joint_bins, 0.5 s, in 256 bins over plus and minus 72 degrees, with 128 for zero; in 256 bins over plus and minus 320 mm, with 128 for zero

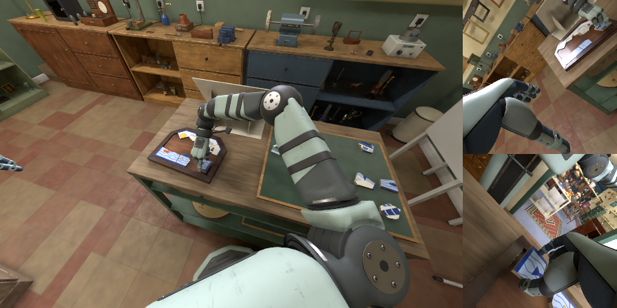R joints 110 9 39 67 14 -77 -134, 481 -49 46, -10 6 -99, -75 65 12, 32, tips 12 10 104, 12 70 105, 5 38 53, -8 36 47. L joints 169 71 47 100 80 -29 -88, 424 377 274, 1 0 -100, -87 50 -1, 81, tips 13 10 103, 18 -89 104, 3 -90 105, -11 -90 102. Torso joints 679. Base. Head -21 53. Camera 122 -26 565, 56 -22 -80, -37 -93 0

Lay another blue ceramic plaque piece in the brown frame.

125 128 127 128 127 130 127 52 128 128 128 128 128 128 128 128 128 128 128 128 128 128 128 128 128 128 128 255 128 128 128 128 128 128 128 128 128 128 128 128 128 128 128 128 128 128
